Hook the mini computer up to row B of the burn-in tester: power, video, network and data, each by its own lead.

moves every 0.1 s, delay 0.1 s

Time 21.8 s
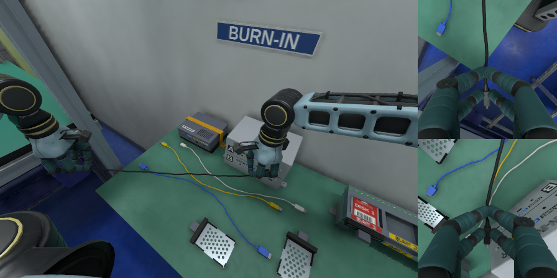C544 R540601319498600500480500598000t519497631i519505633m481509630r481490631e592525265 L413592316502600500503500400000t518501631i519493632m481489631r481508630e384542244

hold
hold
hold
hold
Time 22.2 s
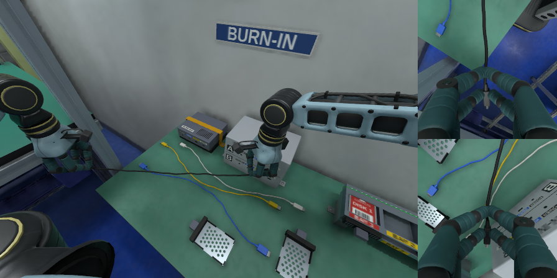C544 R540601321498600500481500598000t519497631i519505633m481509630r481490631e591526267 L413592317502600500502500400000t518501631i519493632m481489631r481508630e383543245

hold
hold
hold
hold
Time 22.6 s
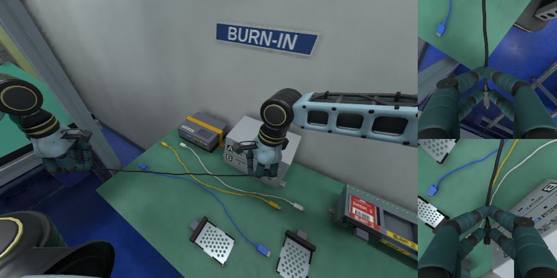C544 R540601320498600500480500598000t519497631i519505633m481509630r481490631e591525267 L413592316502600500503500400000t518501631i519493632m481489631r481508630e383543245

hold
hold
hold
hold
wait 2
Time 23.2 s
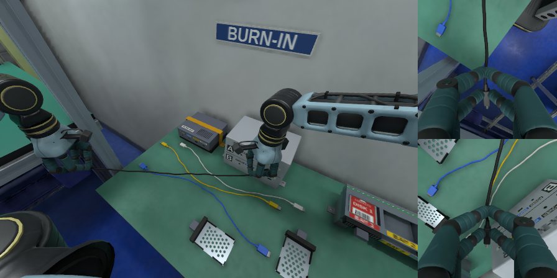C544 R540601320498600500480500598000t519497631i519505633m481509630r481490631e591525267 L413592316502600500503500400000t518501631i519493632m481489631r481508630e383543245

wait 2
R498501499500499500500 L505503504500502500500
R496504499500498500500 L510507510500505500500
R492507500500496500500 L515511517500512500500
R490510501500494500500 L519515522500518500500
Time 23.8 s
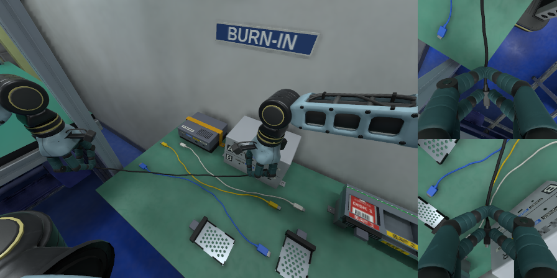C544 R538603321498600500479500598000t519497631i519505633m481509630r481490631e590526268 L415594320502600499497499400000t518501631i519493632m481489631r481508630e383543250

R488512502500491500500 L522517525501525500500
R487513502500489500500 L524519527501529500500
R487513502501488501500 L525519528501532500500
R488513502501488501500 L524518527501534500500
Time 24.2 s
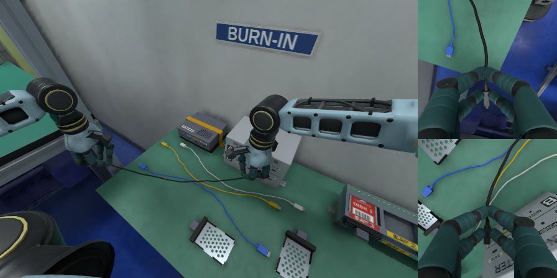C544 R535606321499600499469501595000t518497631i519505633m481509630r481490631e588528270 L421600327501600499471499404000t518501631i519493632m481489631r481508630e383545259

R489513502501488501500 L524517526501534500500
R489512502500487500500 L523517525501534500500
R489512502500487500500 L522516524501534500500
R490512503500487500500 L521516524500535500500
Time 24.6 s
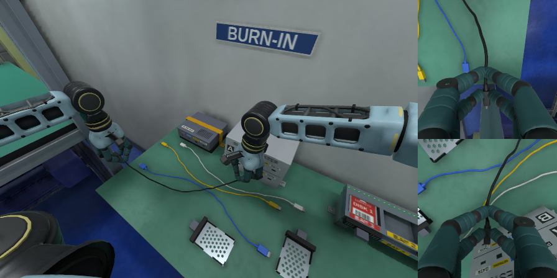C544 R530611323498600499454500589000t518497631i519505633m481509630r481490631e584533273 L430607338501600498433499426000t518501631i519493632m481489631r481508630e385550275

R491512503500487500500e488508507 L520515523500535500500
R492512503500487500500 L521516523500534500500
R492512503501488500500 L521515523501534499500
R492512503501488500500r500547453 L521515523501534499500
